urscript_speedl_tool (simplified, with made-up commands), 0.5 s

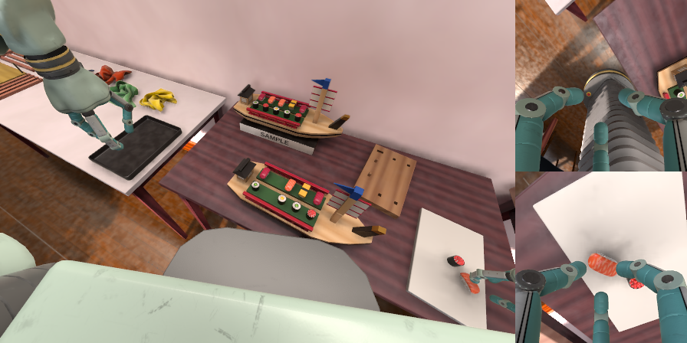R 620 584 46, 0 100 8, -2 -8 100, 39, tips 0 -28 146, 24 14 147, -24 14 147. L -332 304 325, 0 100 0, 52 0 85, 46, tips 0 31 146, 27 -16 147, -27 -16 147. Base. Camera 663, 0 81 59, 100 0 0

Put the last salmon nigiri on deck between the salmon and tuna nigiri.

right: speedl(in_tool([-0.001, -0.005, 0.066, -0.01, -0.02, 0.02]), a=5)
right: rq_move(183)
right: set_thumb([0.000, 0.000, 0.000])
right: set_index([0.000, 0.000, 0.000])
right: set_middle([0.000, 0.000, 0.000])
left: speedl(in_tool([0.000, 0.000, 0.000, 0.00, 0.00, 0.00]), a=5)
left: rq_move(172)
left: set_thumb([0.000, 0.000, 0.000])
left: set_index([0.000, 0.000, 0.000])
left: set_middle([0.000, 0.000, 0.000])
set_base([0.000, 0.000, 0.000])
